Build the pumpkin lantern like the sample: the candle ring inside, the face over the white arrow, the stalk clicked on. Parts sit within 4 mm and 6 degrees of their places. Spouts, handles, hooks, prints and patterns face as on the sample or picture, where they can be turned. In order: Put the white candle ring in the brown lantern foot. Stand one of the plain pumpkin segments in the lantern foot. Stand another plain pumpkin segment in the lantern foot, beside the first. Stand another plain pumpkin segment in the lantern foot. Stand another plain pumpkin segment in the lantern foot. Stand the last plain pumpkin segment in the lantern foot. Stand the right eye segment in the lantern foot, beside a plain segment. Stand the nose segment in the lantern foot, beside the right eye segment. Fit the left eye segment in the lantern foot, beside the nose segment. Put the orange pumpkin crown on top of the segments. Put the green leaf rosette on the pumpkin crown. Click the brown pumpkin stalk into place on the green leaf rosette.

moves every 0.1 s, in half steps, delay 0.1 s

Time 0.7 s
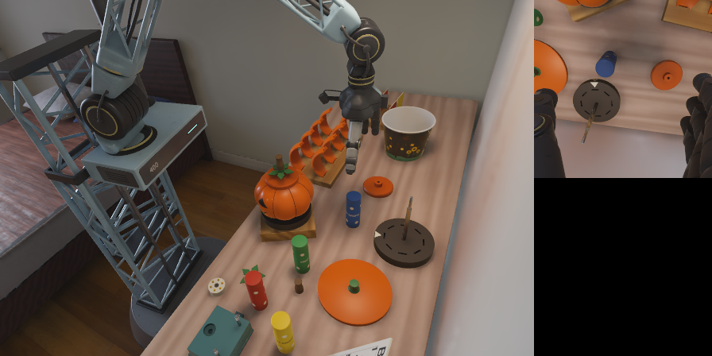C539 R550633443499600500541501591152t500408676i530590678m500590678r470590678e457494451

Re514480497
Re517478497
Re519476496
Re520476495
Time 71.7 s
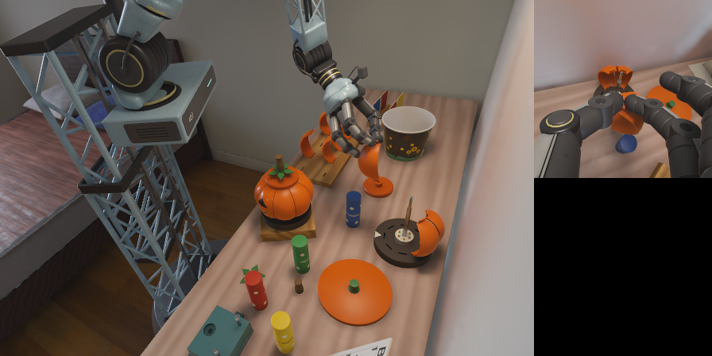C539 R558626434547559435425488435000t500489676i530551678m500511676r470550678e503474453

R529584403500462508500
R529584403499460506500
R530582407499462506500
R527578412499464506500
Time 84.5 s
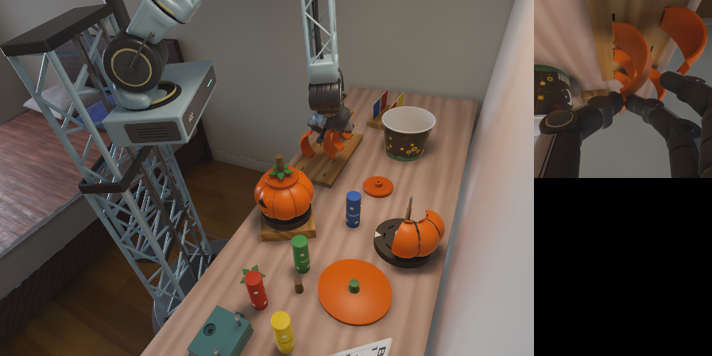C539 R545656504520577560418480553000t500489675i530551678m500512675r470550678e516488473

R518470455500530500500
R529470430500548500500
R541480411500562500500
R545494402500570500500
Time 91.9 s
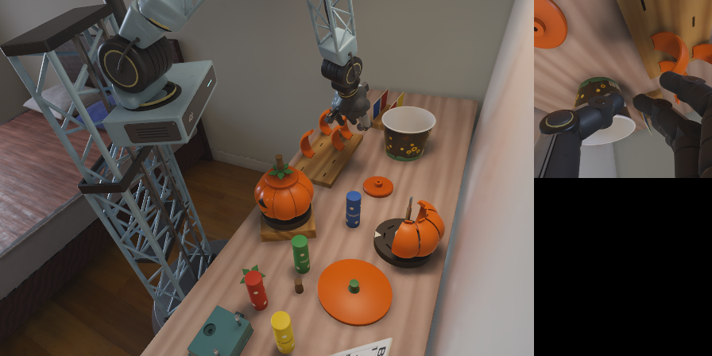C539 R561653502525588540445479581010t500489675i530551678m500523678r470550678e511488434

R478530585522454479500e535604429
R486528556515472484500e527578455
R492520528508486492500e517552474
R496510511e509528484
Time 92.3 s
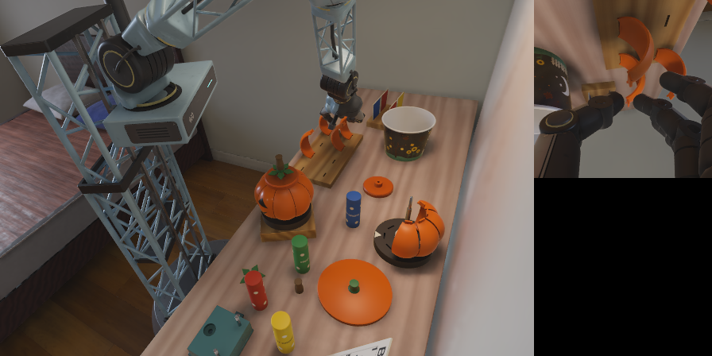C539 R557658520520579558419480555010t500489675i530551678m500523678r470550678e518506421

Re502512491
R500500500502500500500
hold
hold
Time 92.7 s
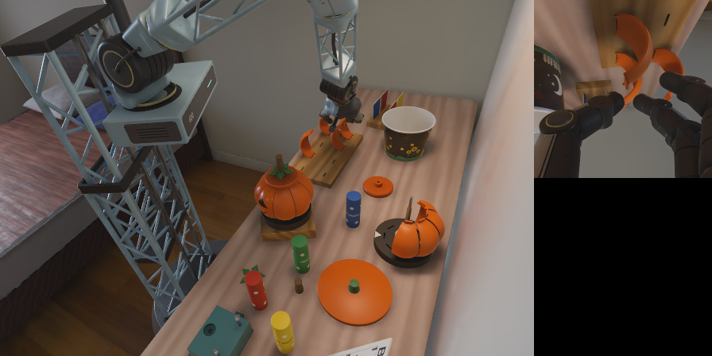C539 R557659521520577560418480553010t500489675i530551678m500523678r470550678e518509419

R496508501
R495514503
R495516503
R497514503
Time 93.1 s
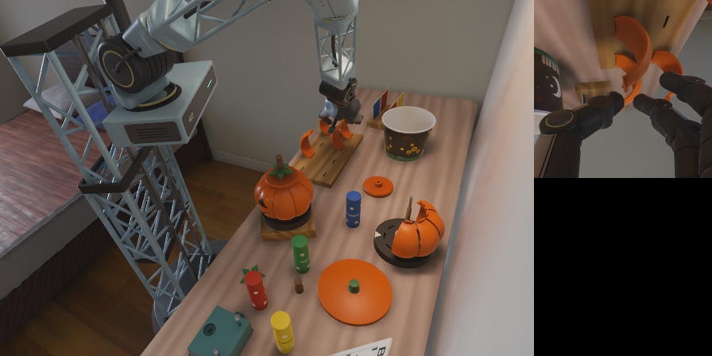C539 R556660521520577560418480553010t500489675i530551678m500523678r470550678e519510420

R498516500
R500516500498500500500
R502512500
R500508500
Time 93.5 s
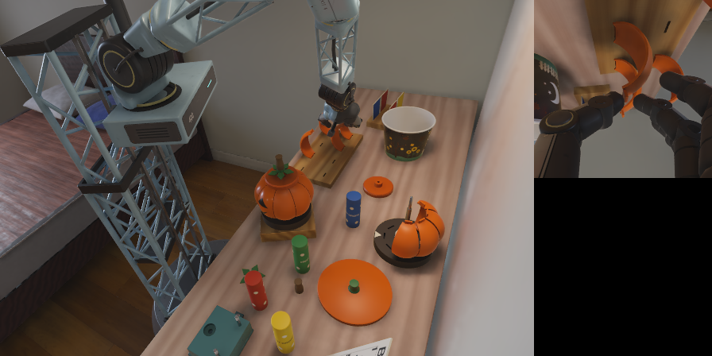C539 R556664522520577560418480553010t500489675i530551678m500523678r470550678e521511422

R500504500
hold
hold
hold
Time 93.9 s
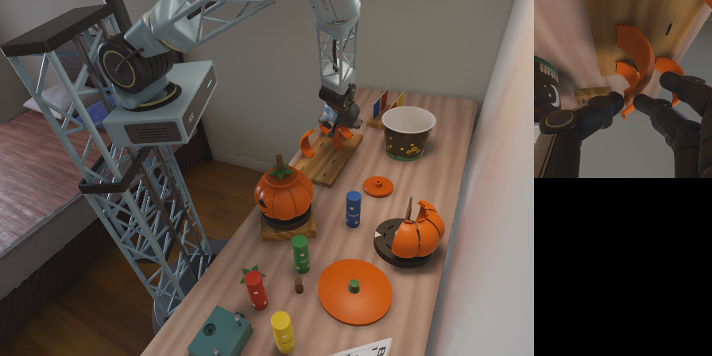C539 R556665522520578560418480553010t500489675i530551678m500523678r470550678e522512423

Rm500494501
Rm500488497
Rm500488496
Rm500487495
Rt500502499m500487495
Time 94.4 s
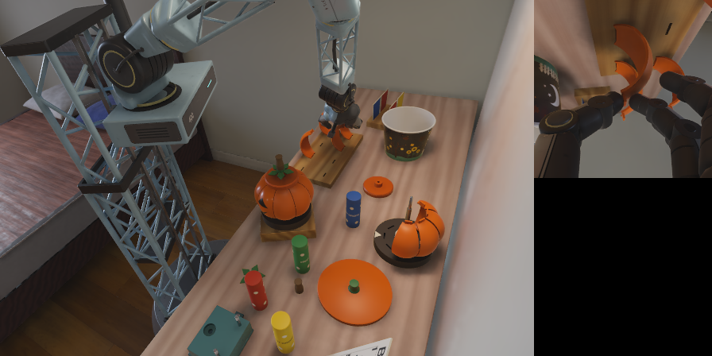C539 R556665522520578560418480553005t500488675i530551678m500517677r470550678e522512423

Rt500503498m500487494
Rt500505497m500487494
Rt500507496m500487494
Rt500509496m500488495
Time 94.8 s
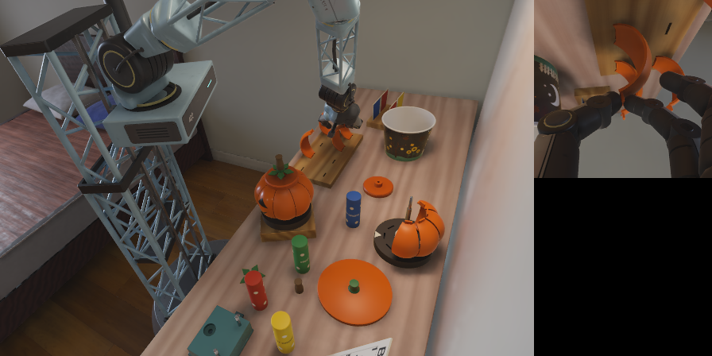C539 R556665522520577560418480553000t500487675i530551678m500510674r470550678e521512423

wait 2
R500494500
R500486498
R500474500
R500466500
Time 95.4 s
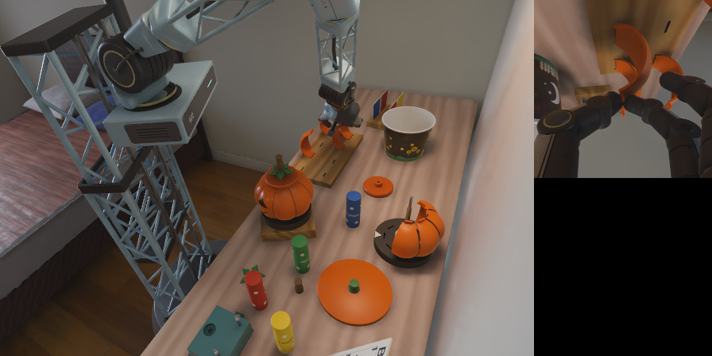C539 R556663522520578560418480553000t500487675i530551678m500510674r470550678e521511422

R500468500
R500478498
R500488500
R500496500
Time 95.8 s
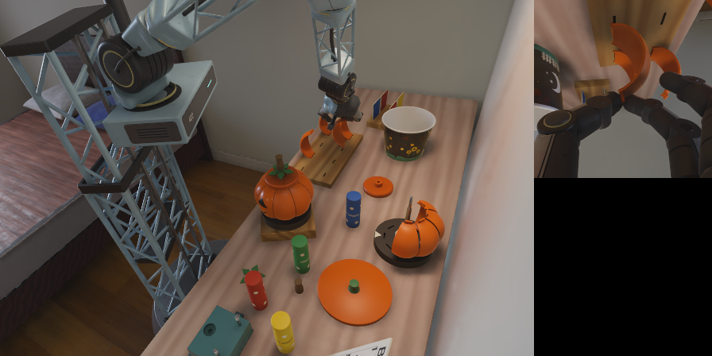C539 R556657522520578560418480553000t500487675i530551678m500510674r470550678e518507421

hold
hold
R502490491500502500500
R503480479500508500500
R509468451500520500500
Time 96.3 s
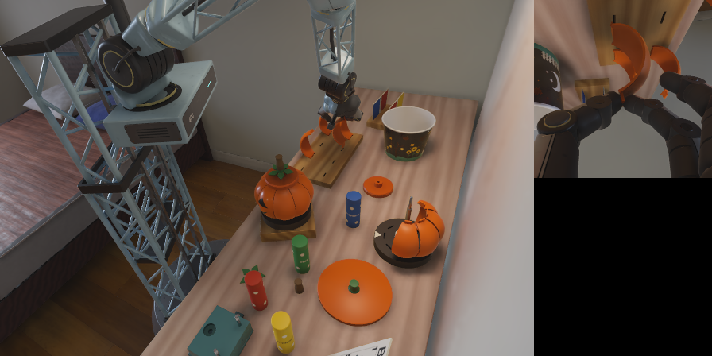C539 R556656521520578560418480553000t500487675i530551678m500510674r470550678e517506420

R515462423502530502500
R522472399502538502500
R525490384500544500500
R527498385500548500500
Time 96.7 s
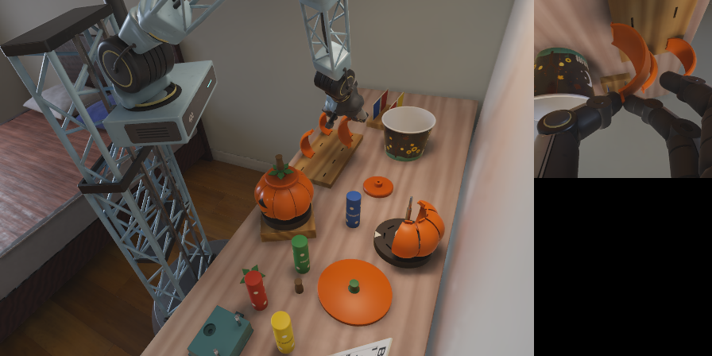C539 R559650506531577555430479569000t500487675i530551678m500510674r470550678e509495418

R528500387500548500500e481468508
R526502381500548500500e484478502
R528502379500548500500e484480502
R527502385498548500500e487484505
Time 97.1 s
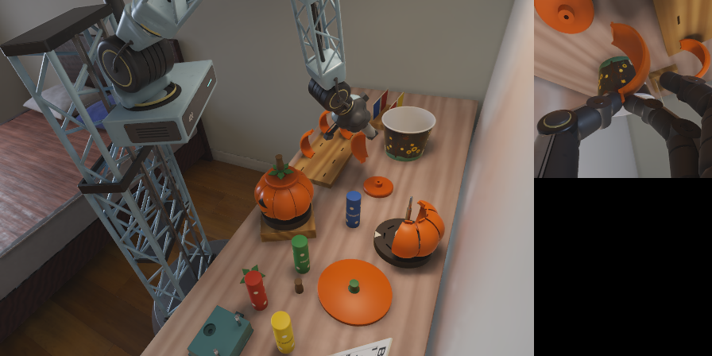C539 R565649480548577542458478588000t500487675i530551678m500510674r470550678e504488418

R527500385498548498500
R527500383498548498500
R529502383500548500500
R529502385500548500500
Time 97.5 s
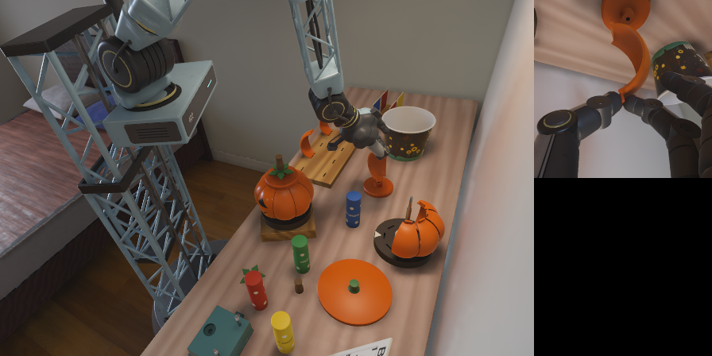C539 R571649455560577523491479597000t500487675i530551678m500510674r470550678e502485418

R529504383498546500500e503500505
R524516390498542500500
R521530401498538500500
R513530431498526500500
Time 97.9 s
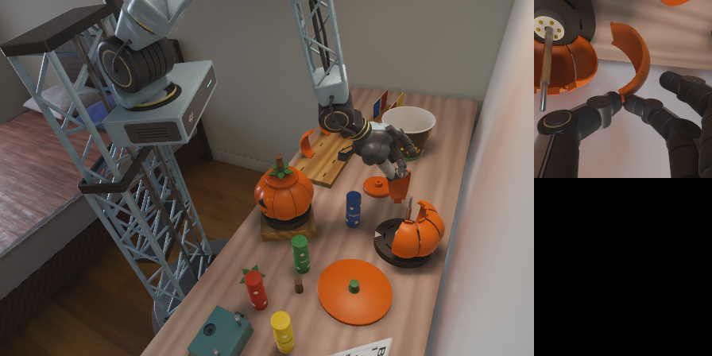C539 R577650430564577502523478595000t500487675i530551678m500510674r470550678e502486417

R507520466498514498500
R501512487
R501508496500502500500
R502504498
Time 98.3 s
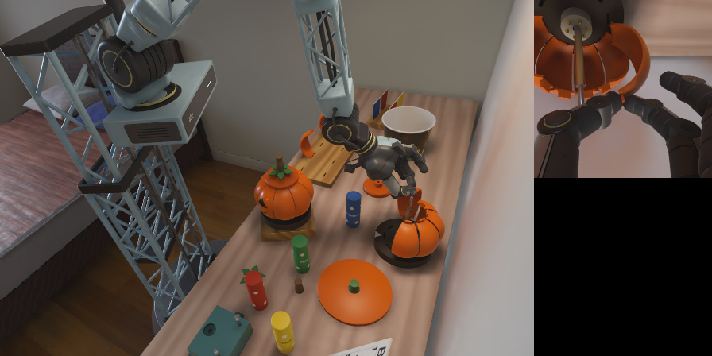C539 R579655420564577494534479591000t500487675i530551678m500510674r470550678e505490417

hold
hold
hold
R498504498
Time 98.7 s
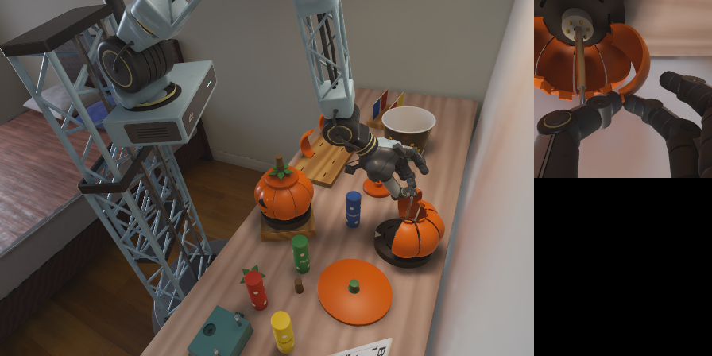C539 R579656420564577494535479591000t500487675i530551678m500510674r470550678e505490417

R495510497
R496512499
R498512500
R500510500
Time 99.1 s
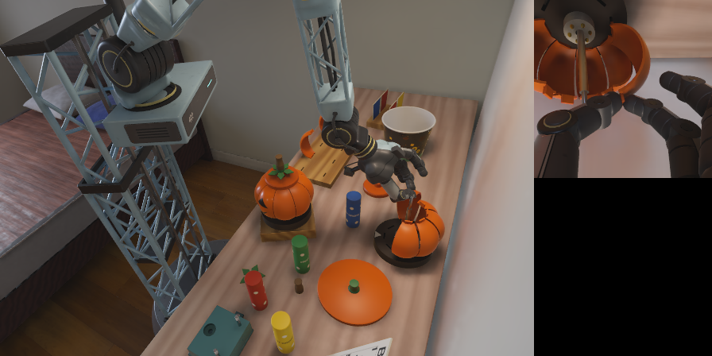C539 R578657419564577494535479591000t500487675i530551678m500510674r470550678e506492416

R500508500
R500508500
R500508500
hold
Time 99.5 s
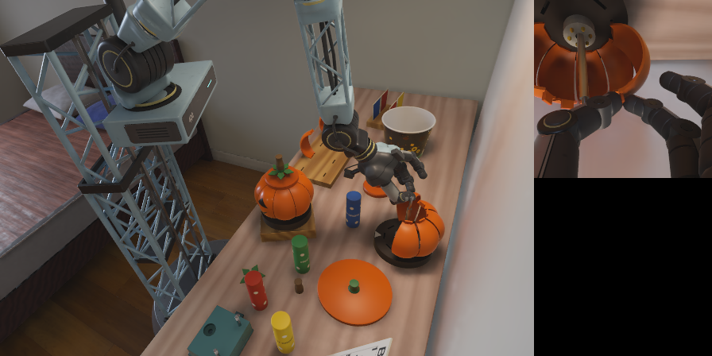C539 R578659419564577494535479591000t500487675i530551678m500510674r470550678e507493416

hold
hold
R498504500
R498510498502502500500
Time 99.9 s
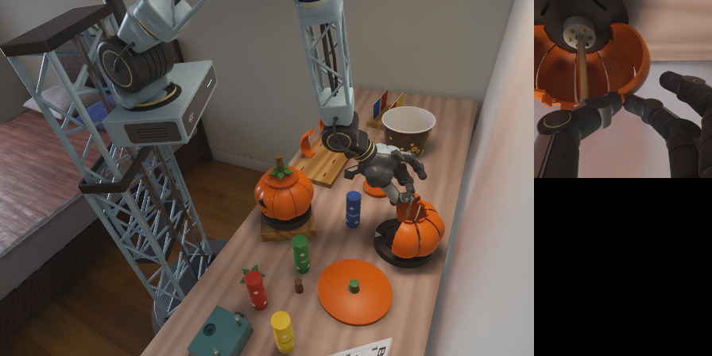C539 R578660419564577494535479591000t500487675i530551678m500510674r470550678e507494416

R499514496
R499512496502500498500
R498510498e497514478
R498506498502500500500e496510482
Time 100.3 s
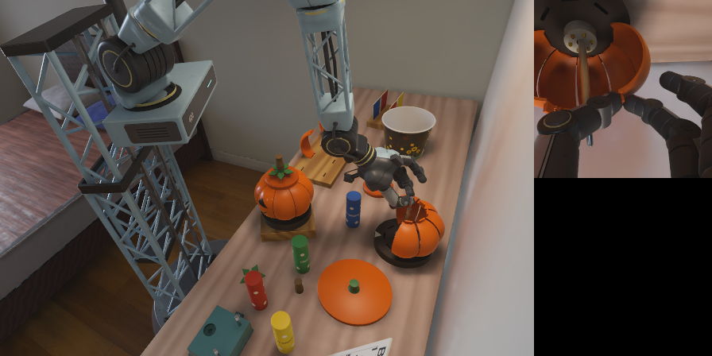C539 R578663419564576494535478591000t500487675i530551678m500510674r470550678e508496414

hold
R500500500
hold
hold
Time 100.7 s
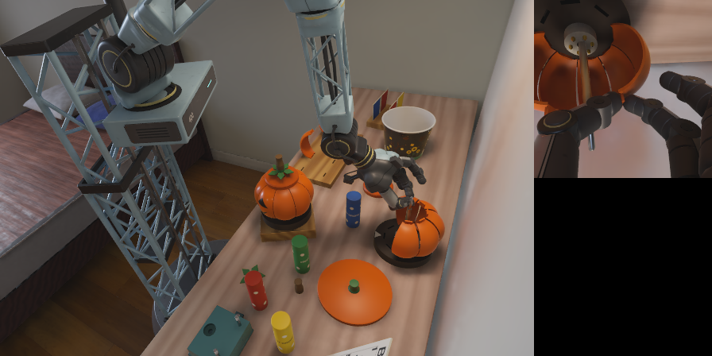C539 R578663418564576494535477591000t500487675i530551678m500510674r470550678e508498412

Rt500503500m500506499
Rt500504500
Rt500506500m500506499
Rt500506499m500506499
Rm500507500
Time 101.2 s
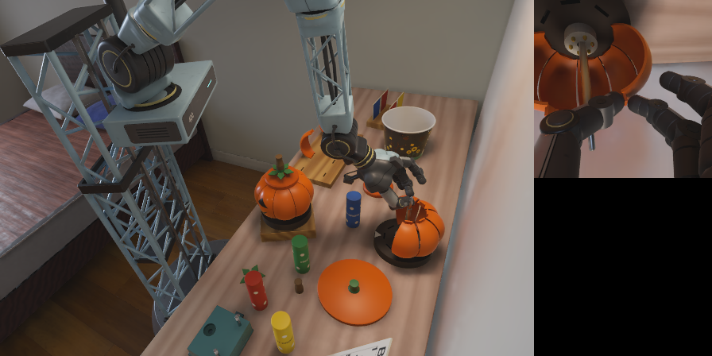C539 R578663418564576494535477591003t500490675i530551678m500516674r470550678e508498412

R500500502t500502499
Rt500498499m500503501
Rt500495499m500500501
Rt500492499
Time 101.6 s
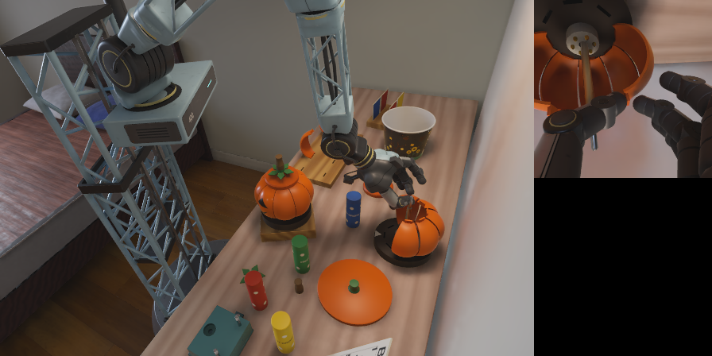C539 R578663418564576494535477591007t500492675i530551678m500522674r470550678e508498412

Rt500495500
Rt500500501m500500502
Rt500503501
R500498500t500506502
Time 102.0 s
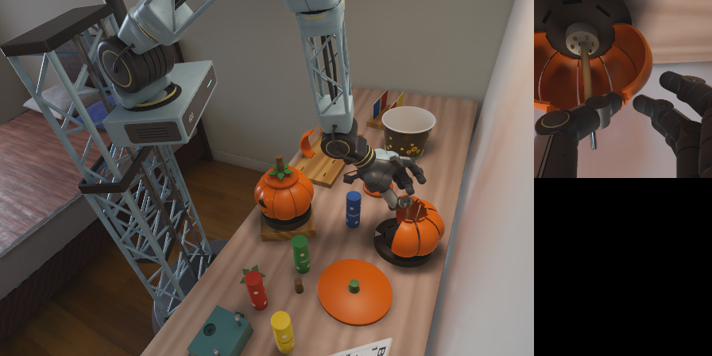C539 R578663419564576495535477591012t500487674i530551678m500522675r470550678e508498412

R500490500t500504501
R500476500t500501500m500500501
R499458504498498500500t500499499
R498450511497498503500
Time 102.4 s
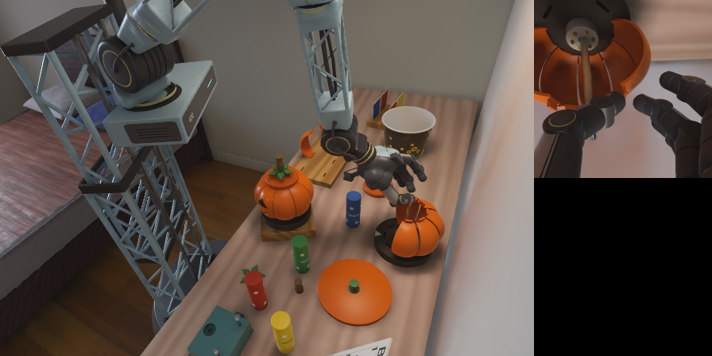C539 R578660419564576494535477591008t500491676i530551678m500523677r470550678e507495412

R500462527492494508500e493456549
R499484541487490513500m500500501e510468574
R497496550483490516500e524474597
R497498550484490518500e524476607
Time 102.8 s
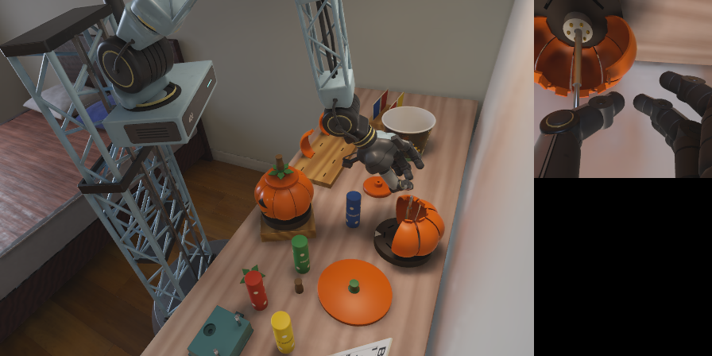C539 R578654425560580492531486594010t500490675i530551678m500523678r470550678e505487422

R496498548484490518500e519482604
R498500544485490516500e517486603
R498500544485490516500e515490603
R498500544485490516500e512492606
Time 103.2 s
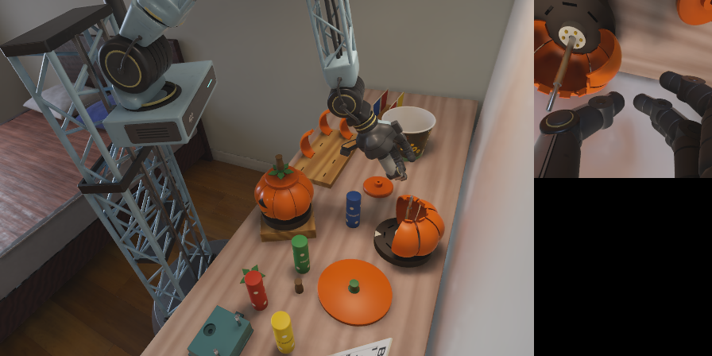C539 R577653434551585488524499597010t500490675i530551678m500523678r470550678e509483443

R498500544487490515500e509496611
R498500544487490515500e505498614
R498498546487490515500
R498500546487488517500
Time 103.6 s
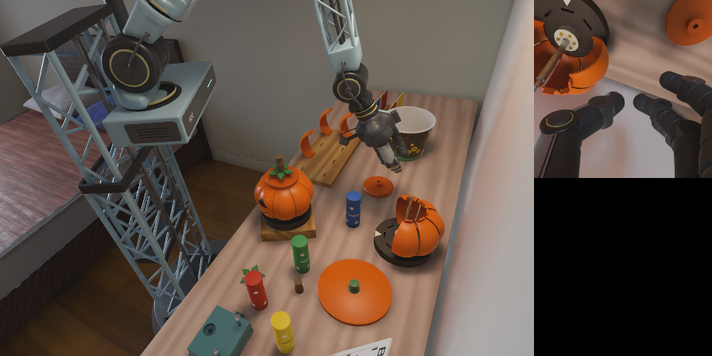C539 R576653444542589483516511598010t500490675i530551678m500523678r470550678e511482464

R498500546487488517500
R498500546487488517500
R496502546487488517500
R496502548486488518500
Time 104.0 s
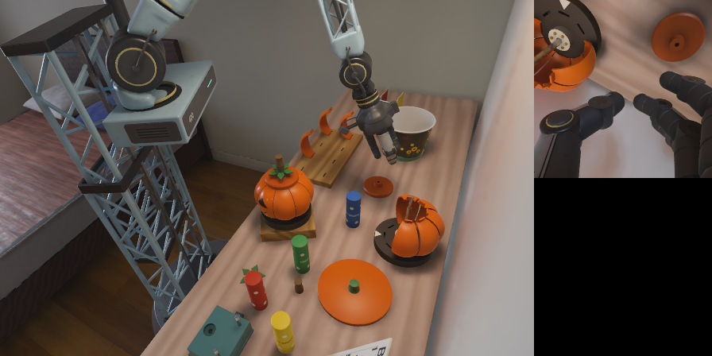C539 R576653454533592479505521598010t500490675i530551678m500523678r470550678e510483486

R498502554486486522500
R498500562485484524500e480528603
R496500564485484526500
R497500568484482528500
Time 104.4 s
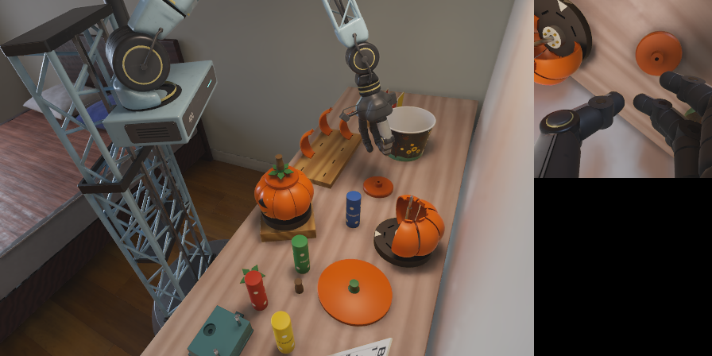C539 R575653465521594473490530595010t500490675i530551678m500523678r470550678e507488508

R496502593482474537500e486538575
R496502618480468548500e492546572
R496502626481466553500e502556561
R494502628484466555500e513566548
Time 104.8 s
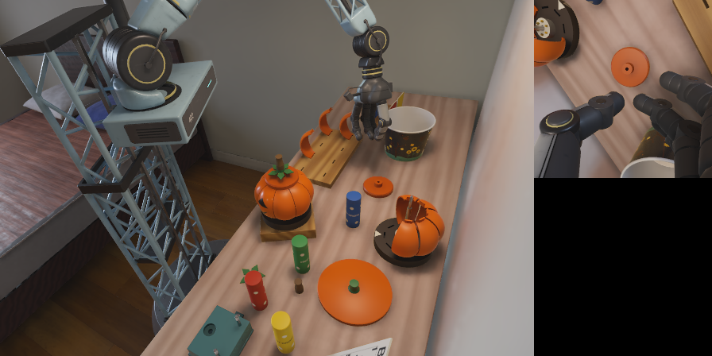C539 R573653486500593462462535586010t500490675i530551678m500523678r470550678e504496524

R494502628489466558500e524576535
R496504628491466559500e531588530
R497506622494470557500e538598522
R495506614496474554500e538606516
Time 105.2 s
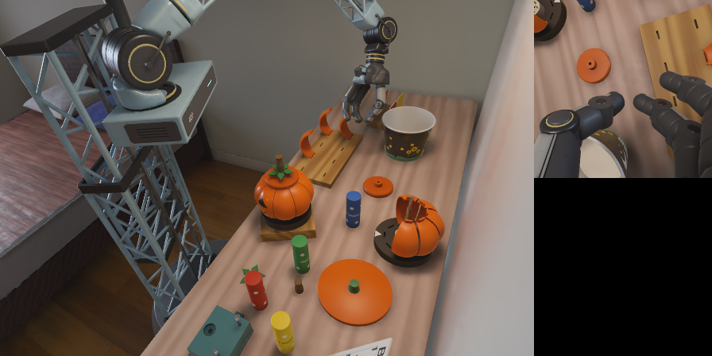C539 R572653513474583451430519569010t500490675i530551678m500523678r470550678e507511533

R494508602499478549500e536610512
R495518587502482545500e535616509
R497526577503486538500e532620505
R498528564502488534500e521620503
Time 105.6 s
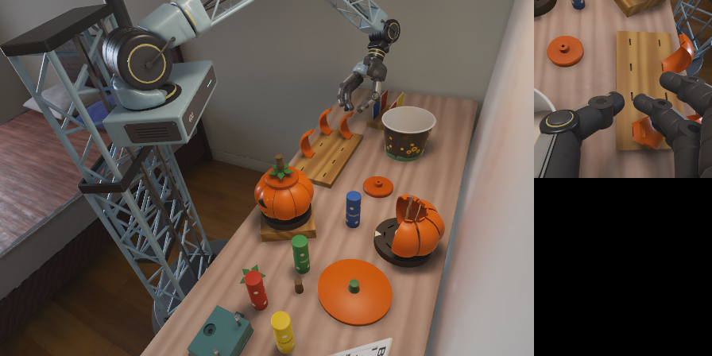C539 R570655534455570444418493557010t500490675i530551678m500523678r470550678e514533537

R498528544501492524500
R497524525503496514500
R500512508504500507500
R500504500
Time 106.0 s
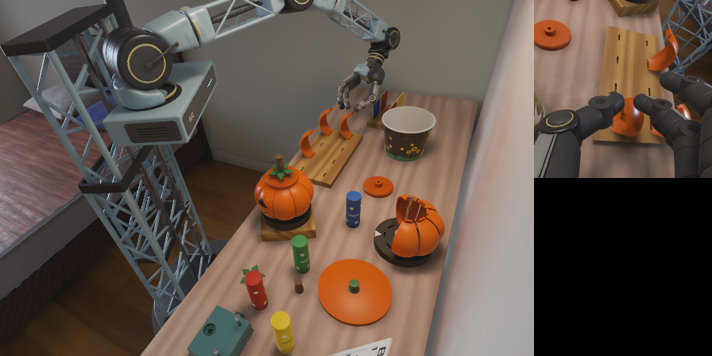C539 R569659543449563442417481552010t500490675i530551678m500523678r470550678e517553538

hold
hold
R500508500
R498516502500502498500
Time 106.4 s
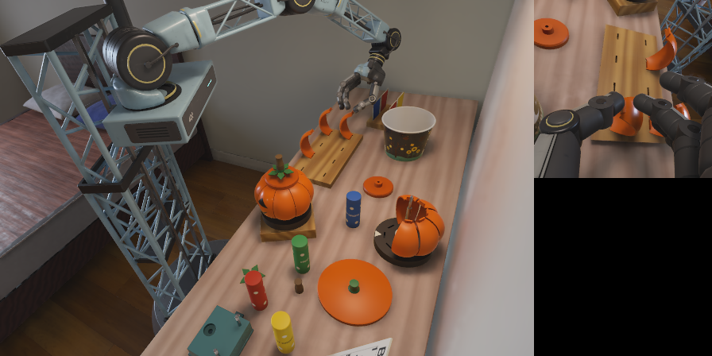C539 R569660543448563443417480553010t500490675i530551678m500523678r470550678e518555538

R498520502
R500516500
R502512498
R502508498
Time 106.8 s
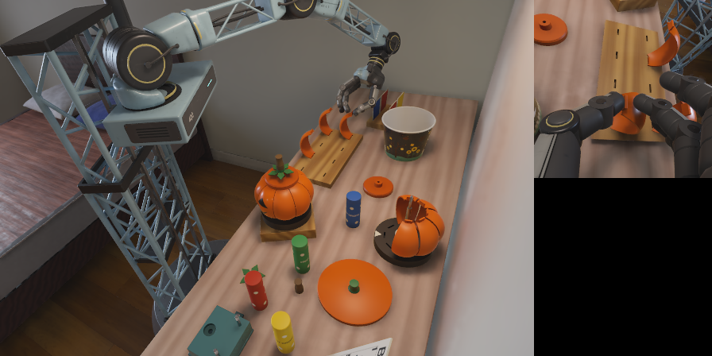C539 R569663543448563443418480553010t500490675i530551678m500523678r470550678e518558538

R500504500
hold
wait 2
Rm500488497
hold
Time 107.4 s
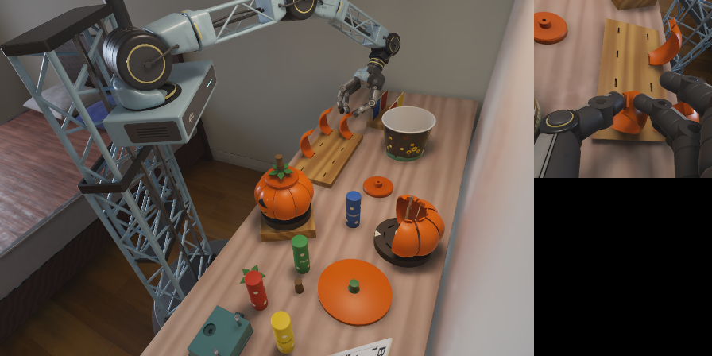C539 R569664543448563443418480553009t500490675i530551678m500523678r470550678e518559537

Rm500488497
Rm500487495
Rt500502499m500487495
Rt500504498m500488495
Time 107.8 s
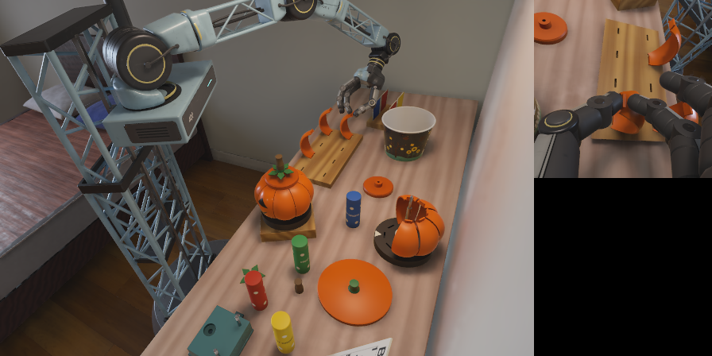C539 R569664543448563443418480553004t500488676i530551678m500515677r470550678e518559537

Rt500506498
Rt500508497
Rt500509496
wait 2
R500496498
R500486498
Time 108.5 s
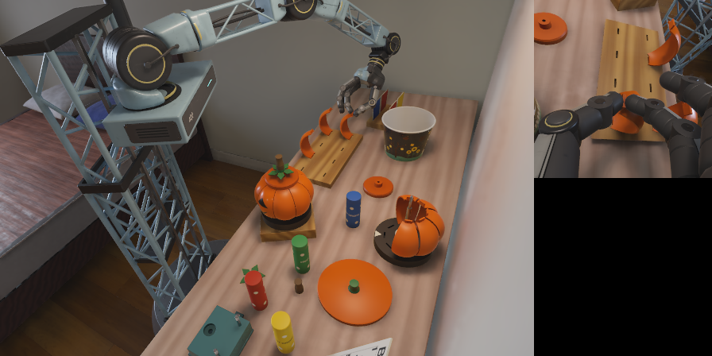C539 R569664543448563443418480553001t500488675i530551678m500512675r470550678e518559537

R500474500
R500466500
R500468500
R500478500
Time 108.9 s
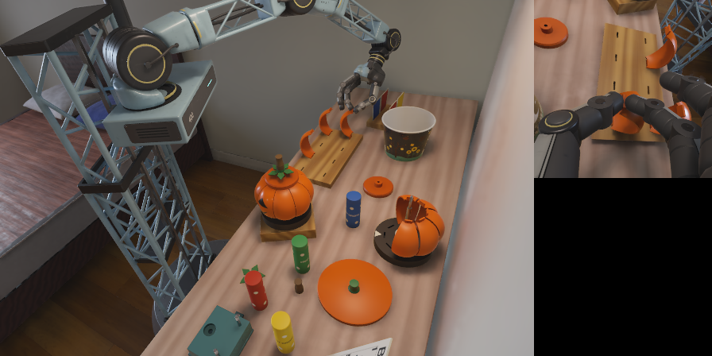C539 R569659543448563443418480553000t500489675i530551678m500512675r470550678e518554537

R500488500
hold
hold
hold
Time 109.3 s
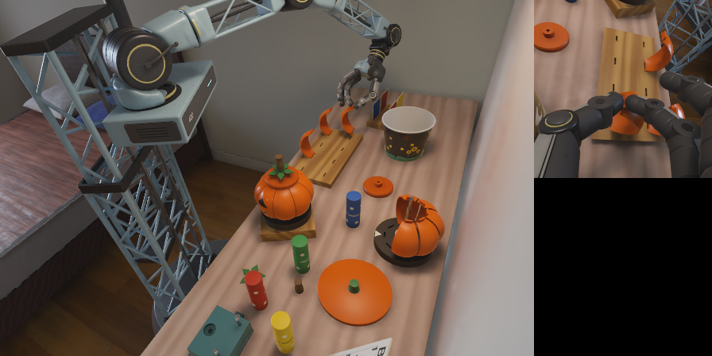C539 R569656543448563443418480553000t500489675i530551678m500512675r470550678e518552537

R498490490498498500500
R496478474498494500500e491464506
R494456446500488500500e481422508
R493434422500484500500e476392501
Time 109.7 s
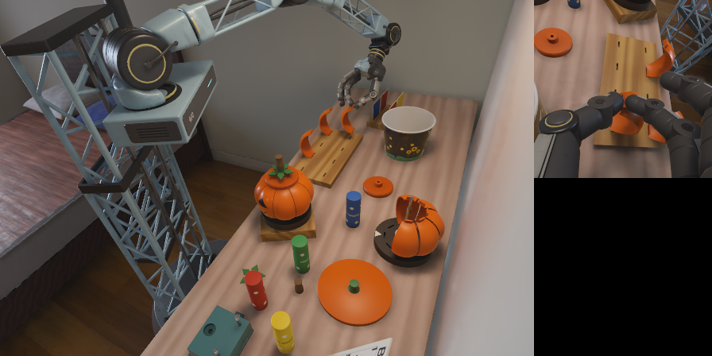C539 R569653540449563441416481551000t500489675i530551678m500512675r470550678e517548538

R491424397500480500500e473376490
R491426379500476502500e471374480
R489444369500474502500e474390475
R486470368498474500500e478414476
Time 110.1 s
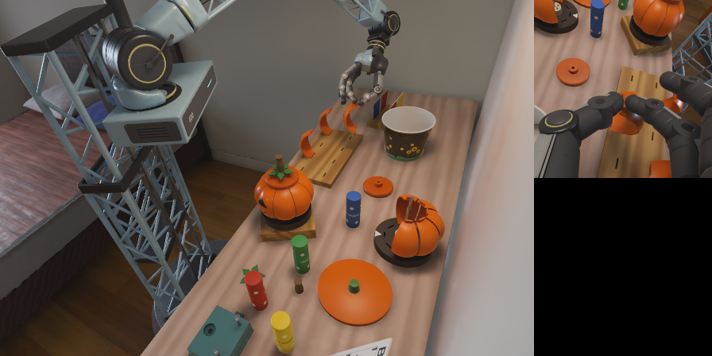C539 R567639517458563434410480538000t500489675i530551678m500512675r470550678e512524536

R487490368498472500500e483434477
R489496369498472500500e486444476
R488498367498474500500e488452476
R488500367498474500500e490458476
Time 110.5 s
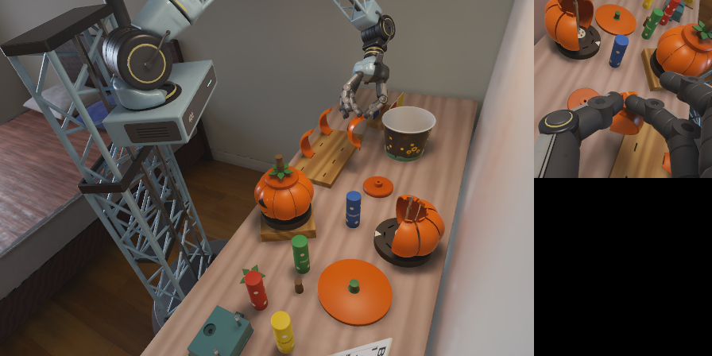C539 R565636489472562427404479520000t500489675i530551678m500512675r470550678e508508531

R488500367498472500500e490460476
R487500370500472500500e492464475
R487500368500472500500e493470479
R488502367500474498500
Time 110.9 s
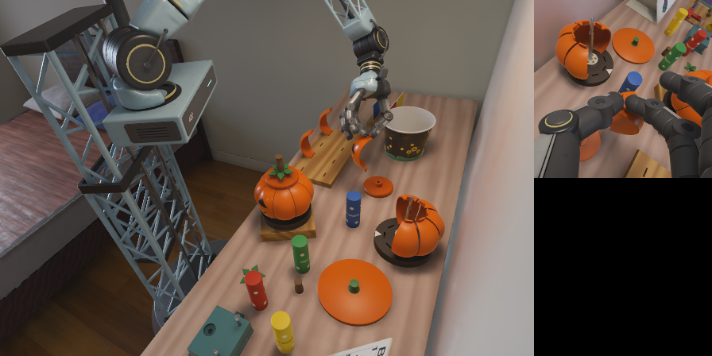C539 R563636461486562423402479501000t500489675i530551678m500512675r470550678e506500525

R491508369498474498500
R493518370498472500500
R499538377500474500500e524540505
R505558384500476500500
